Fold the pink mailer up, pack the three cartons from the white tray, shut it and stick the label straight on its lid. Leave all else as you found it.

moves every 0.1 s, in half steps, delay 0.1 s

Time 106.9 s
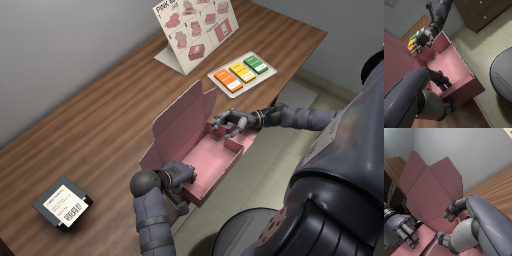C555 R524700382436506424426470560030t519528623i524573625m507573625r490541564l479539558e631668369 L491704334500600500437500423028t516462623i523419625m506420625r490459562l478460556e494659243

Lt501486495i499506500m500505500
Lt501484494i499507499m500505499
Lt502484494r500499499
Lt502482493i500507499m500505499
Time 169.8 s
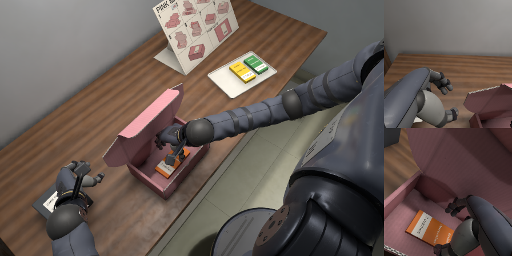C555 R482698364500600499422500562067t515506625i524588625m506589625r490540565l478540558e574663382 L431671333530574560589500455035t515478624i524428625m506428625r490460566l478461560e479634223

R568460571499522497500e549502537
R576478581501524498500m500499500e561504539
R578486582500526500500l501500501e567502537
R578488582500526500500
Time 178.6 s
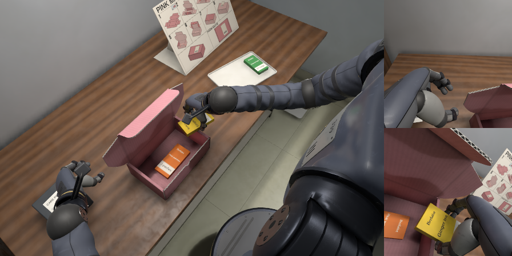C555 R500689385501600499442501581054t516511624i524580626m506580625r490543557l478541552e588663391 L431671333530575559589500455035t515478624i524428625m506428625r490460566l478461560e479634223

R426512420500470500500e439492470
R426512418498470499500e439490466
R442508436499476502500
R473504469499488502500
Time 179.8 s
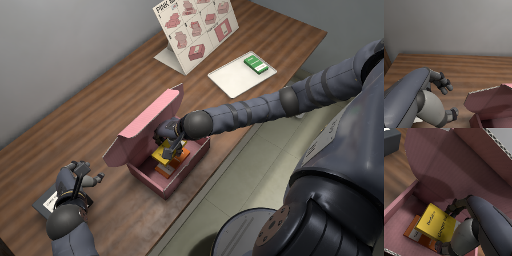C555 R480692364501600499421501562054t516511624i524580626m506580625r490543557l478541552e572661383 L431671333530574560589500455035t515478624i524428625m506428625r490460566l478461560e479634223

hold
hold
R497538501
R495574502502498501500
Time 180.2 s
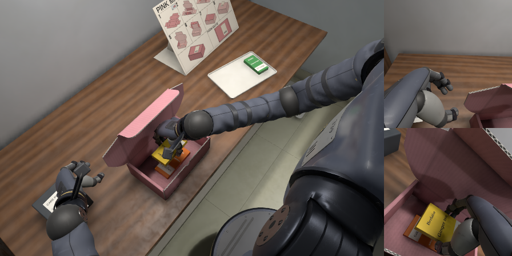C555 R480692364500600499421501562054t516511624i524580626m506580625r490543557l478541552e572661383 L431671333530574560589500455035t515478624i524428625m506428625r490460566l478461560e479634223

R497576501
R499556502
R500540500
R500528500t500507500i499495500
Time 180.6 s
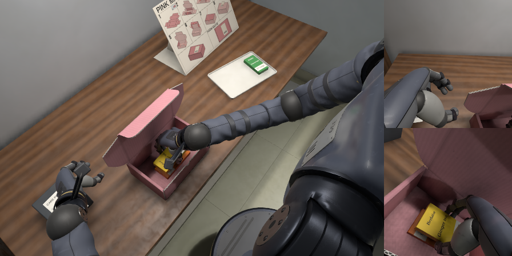C555 R480706364500600500421500561054t516511624i524580626m506580625r490543557l478541552e574663381 L431671333530574559589500455035t515478624i524428625m506428625r490460566l478461560e479634223

R500514500
hold
hold
hold
hold
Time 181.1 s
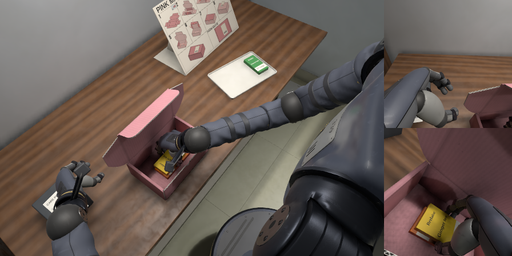C555 R479710364500600500421500561054t515511625i524579626m506580625r490543557l478541552e575663380 L431671333530574560589500455035t515478624i524428625m506428625r490460566l478461560e479634223

Rt500504500i500498500m500499500
Rt500499500i500499500m500499500
Rt500498500i500502500m500502500
Rt500497500i500503500m500503500
Rt500497500i500504500m500504500
R500500500i500504500m500504500
Rt500500499i500504500r500498503l501498503
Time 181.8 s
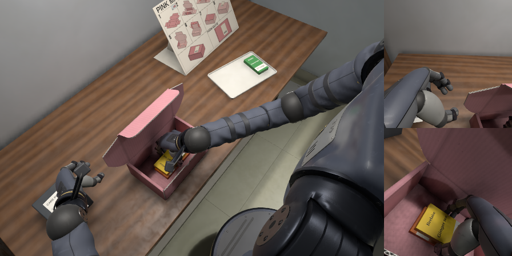C555 R480710364500600500421500561061t515507625i524583626m506583625r490543557l478541552e575663380 L431671333530574560589500455035t515478624i524428625m506428625r490460566l478461560e479634223

Rt500501500r500499503l500499503
R500486500r501497504e496496509
R501460498r501498504l501498503e493494514
R506432505500502500500l501498503
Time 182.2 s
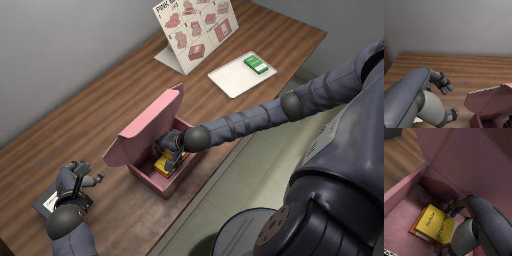C555 R479708364500600500421500561063t515507624i524586626m506585625r490540561l478540555e574663381 L431671333530574560589500455035t515478624i524428625m506428625r490460566l478461560e479634223

R517412515500504500500r500500502l501499503
R535420533500510500500r500500502
R557448556500518500500
R573472575500524500500l500500501e555502538
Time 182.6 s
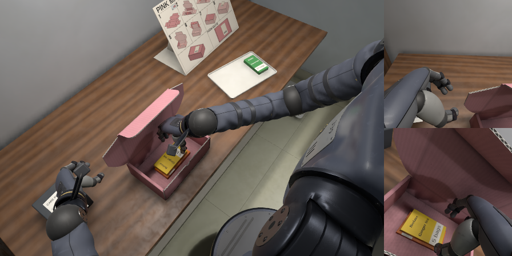C555 R485691369499600500424500565063t515507625i524586626m506585625r491539564l479539558e575662385 L431671332530574560589500455035t515478624i524428625m506428625r490460566l478461560e479634223

R578484582501526498500r499501501e562500541
R577486584501526498500e564498538
R576488581498526499500e567496532
R574490582500528500500r500500501e566494530
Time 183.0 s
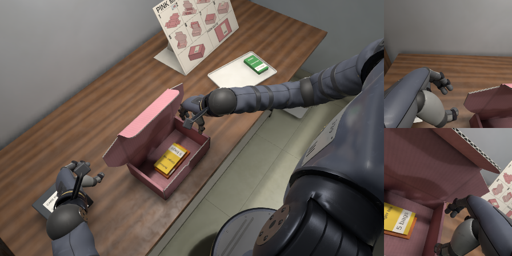C555 R499688384500600500436500577063t515507625i524586626m506585625r490540565l479539559e588662393 L431671333530574560589500455035t515478624i524428625m506428625r490460566l478461560e479634223

R573492584501532498500e560492527
R568496584501534498500e552492521
R561500581500536500500e544494515
R555506575500538500500e537494511
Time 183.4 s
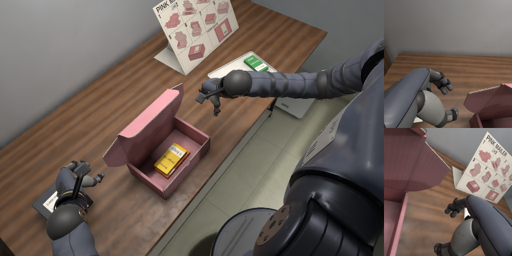C555 R514686402500600500455500589063t515507625i524586626m506585625r490540566l479539559e601661399 L431671333530574560589500455035t515478624i524428625m506428625r490460566l478461560e479634223

R551506574501538498500
R551506574501538498500
R551508574500540500500
R551508574500538500500
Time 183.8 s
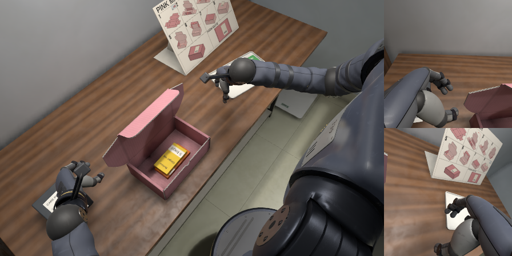C555 R527688420500600499485501599063t515507625i524586626m506585625r490540566l479539559e609659401 L431671333530574560589500455035t515478624i524428625m506428625r490460566l478461560e479634223

R548506575501538498500
R549506573501538498500e514490511
R549506573501538498500
R551506574500538500500
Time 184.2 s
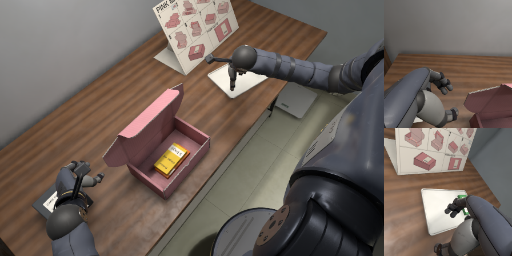C555 R538689436500600499513501599063t515507625i524586626m506585625r490540566l479539559e613658402 L431671333530574560589500455035t515478624i524428625m506428625r490460566l478461560e479634223

R551506574500538500500
R551506574503538499500
R548504575503538499500
R548506575500538500500e496488518
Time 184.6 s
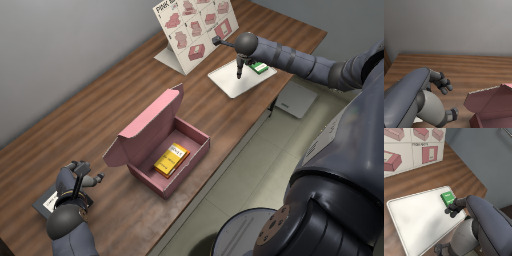C555 R548690452500600500541500591063t515507625i524586626m506585625r490540566l479539559e614657404 L431671333530574560589500455035t515478624i524428625m506428625r490460566l478461560e479634223

R549506573500538500500e493486519
R551506574500538500500e489486519
R551506574501538498500
R551506574501538498500
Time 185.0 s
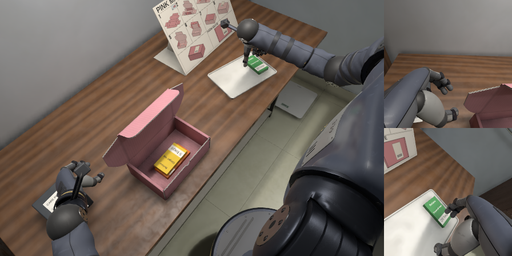C555 R559692468500600499565501576063t515507625i524586626m506585625r490540566l479539559e612654407 L431671333530574560589500455035t515478624i524428625m506428625r490460566l478461560e479634223

R549506573502538501500
R537504556502530501500
R518502527
hold
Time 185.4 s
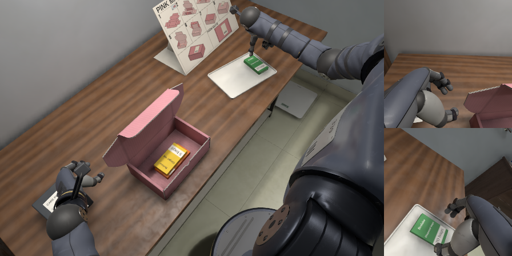C555 R568693481499600499581501559063t515508625i524586626m506585625r490540566l479539559e608651412 L431671333530575559589500455035t515478624i524428625m506428625r490460566l478461560e479634223

R501498498501500498500
hold
hold
R500534500
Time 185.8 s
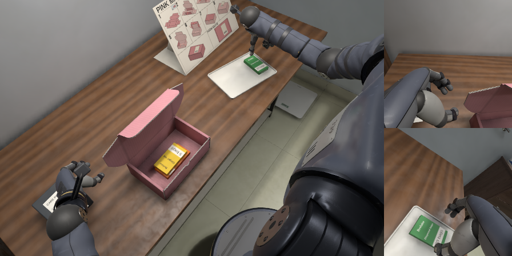C555 R568693481500600500581500558063t515507625i524586626m506585625r490540566l479539559e607651412 L431671333530574560589500455035t515478624i524428625m506428625r490460566l478461560e479634223

R500564500
R499576497
R498568499
R500550500
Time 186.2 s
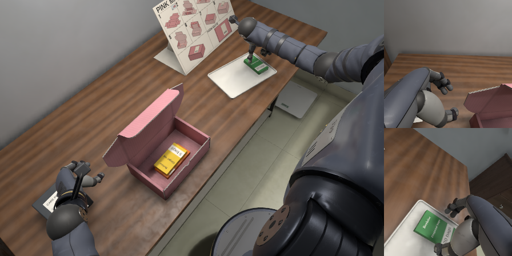C555 R568705481500600500581500558063t515507625i524586626m506585625r490540566l479539559e605653410 L431671333530574559589500455035t515478624i524428625m506428625r490460566l478461560e479634223

R500528500
R500518500
R501516498
R500508500
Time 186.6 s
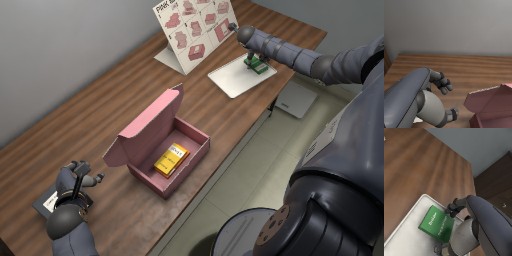C555 R568711481500600500581500558063t515507625i524586626m506585625r490540566l479539559e603654408 L431671333530574559589500455035t515478624i524428625m506428625r490460566l478461560e479634223

hold
R500500500
hold
Rt500504500i500498499m500496500
Rm500495500
Rt500504500i500496500m500495500
Rt500504500i500495500m500495500
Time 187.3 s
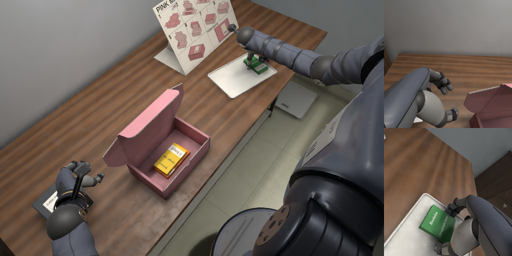C555 R568713481500600500581500558060t515509625i524585625m506584625r490540566l479539559e603654408 L431671333530574560589500455035t515478624i524428625m506428625r490460566l478461560e479634223

Rt500504500i500495500m500495500
Rt500499500i500495500m500500501
Ri500495500m500501500
Rt500502500i500499500m500498500
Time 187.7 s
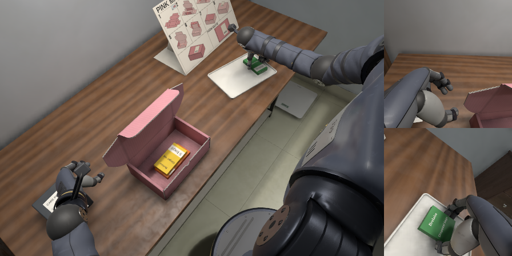C555 R568713481500600500581500558053t515512625i524580625m506579626r490540566l479539559e603654408 L431671333530574560589500455035t515478624i524428625m506428625r490460566l478461560e479634223

Rt500509499i500499500m500496499r500501498l500501498
Rt500510499r500500497l501500497
Ri500497500m500496499r500500497l501500497
Ri499496500m500495499r500500497l501501497
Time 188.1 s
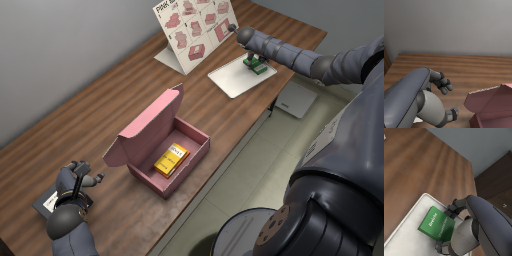C555 R568713481500600500581500558052t515512624i524579625m506579626r490540565l479539558e603654408 L431671333530574560589500455035t515478624i524428625m506428625r490460566l478461560e479634223

R500496500r500500497l501500498
R500476500r500500497l500500498e510492507
R500452500t501507500r500500497l500500498e516490512
R499422497
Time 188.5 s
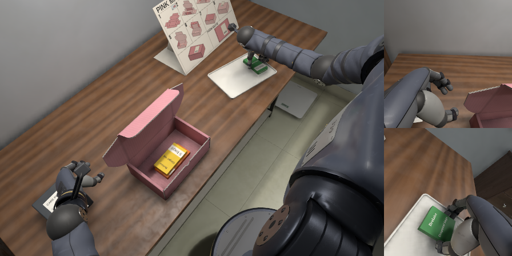C555 R568711481500600500581500558051t515513624i523579626m506579625r490540561l479539555e604653409 L431671333530574559589500455035t515478624i524428625m506428625r490460566l478461560e479634223

R495404491500496500500
R477414469500484500500r500501499l500501499
R460440445500472500500
R450468429498466499500
